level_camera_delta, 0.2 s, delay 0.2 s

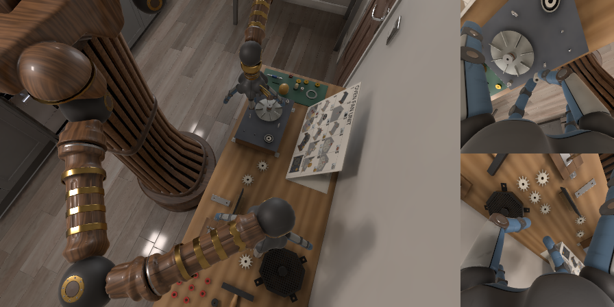R 88 802 84, 0 100 0, 31 0 95, 44, tips 0 -32 179, 146 0 157, 0 32 179, -146 0 157. L 90 896 649, 10 99 -1, -15 0 -99, 11, tips 0 15 179, 129 0 170, 0 -15 179, -127 0 171. Base. Camera 1938, -2 91 41, 100 2 0

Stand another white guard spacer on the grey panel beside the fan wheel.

R500500501500500500499t500501500i500500500m500499500r500500500 L489534487500520500489t500495498i500500500m499508496
